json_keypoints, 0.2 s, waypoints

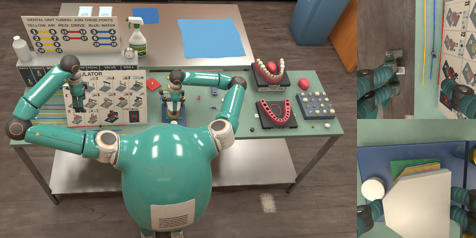R 391 -103 84, 1 0 -100, 99 -13 1, 65, tips 0 -41 142, 12 41 143, -12 41 143. L 287 334 309, 0 0 -100, 99 -13 0, 53, tips 0 36 145, 12 -34 147, -12 -35 147. Base. Camera -619 120 1387, 57 -15 -81, -17 -98 6
{"right": {"points": [389.5, -103.8, 203.9, 348.7, -97.7, 83.4, 432.9, -108.9, 84.3], "thumb": [0.0, -41.0, 142.4], "index": [11.5, 41.0, 142.6], "middle": [-11.5, 41.1, 142.6]}, "left": {"points": [286.9, 334.1, 429.2, 323.0, 329.3, 309.2, 250.2, 338.5, 309.3], "thumb": [0.0, 35.9, 145.4], "index": [11.5, -34.4, 146.7], "middle": [-11.5, -34.6, 146.7]}, "base": [0.0, 0.0, 0.000]}

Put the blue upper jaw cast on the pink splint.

{"right": {"points": [389.4, -103.8, 208.5, 346.6, -97.7, 88.0, 435.1, -108.8, 89.0], "thumb": [0.0, -43.1, 145.4], "index": [11.5, 43.4, 146.7], "middle": [-11.5, 43.3, 146.5]}, "left": {"points": [286.0, 334.6, 428.9, 323.3, 329.2, 309.2, 250.6, 338.0, 308.6], "thumb": [0.0, 36.2, 145.4], "index": [11.5, -34.7, 146.7], "middle": [-11.5, -34.6, 146.9]}, "base": [-0.4, -0.2, 0.000]}
